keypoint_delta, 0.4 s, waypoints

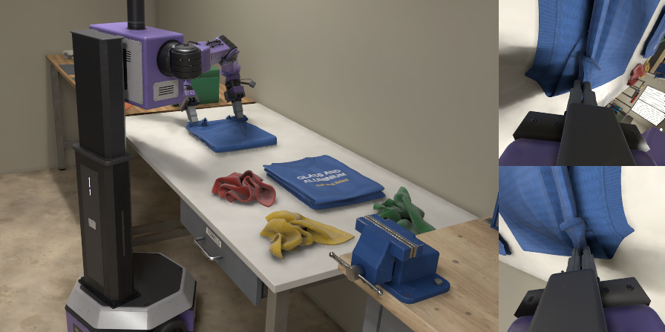R -11 699 2331, 23 87 -43, -41 49 77, 8. L -197 702 2236, 33 71 -62, 34 -70 -63, 7. Base. Camera 1546, 2 37 93, 100 -5 0

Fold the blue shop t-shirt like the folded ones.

R506489489507494485483517530 L505481491504496493484527530 B500500500
